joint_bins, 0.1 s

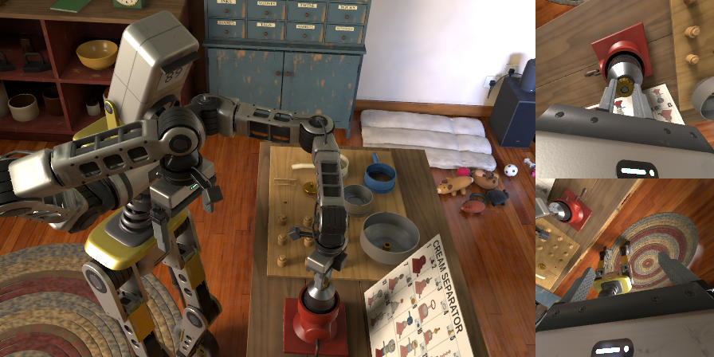R joints 157 36 -121 90 -39 105 -134, 354 -192 1330, 0 0 -100, 0 -100 0, 110. L joints 91 24 -95 80 -88 85 -125, 509 102 988, 0 0 -100, 0 100 0, 27. Torso joints 465. Base. Camera 840 -676 2036, -41 63 -66, 82 57 4

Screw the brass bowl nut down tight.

128 128 128 128 128 128 128 255 128 128 128 128 128 128 113 43 128 128 128 128
